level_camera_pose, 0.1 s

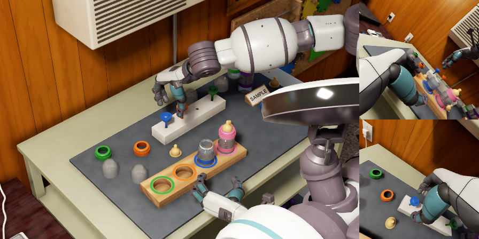R -18 1110 1346, 1 100 -1, -68 1 73, 61, tips 22 17 153, 30 98 155, 6 98 154. L 122 1177 1092, 3 23 97, 100 0 -3, 69, tips 21 -13 153, 30 -102 155, 6 -102 155. Base. Camera 1269, 1 66 76, 100 -1 0
R496778587501600499432501573061t500500500i500500500m500500500 L530794523503523597600500497069t500500500i500500500m500500500 B500500500

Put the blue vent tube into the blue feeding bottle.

R491783592500600500432500573061
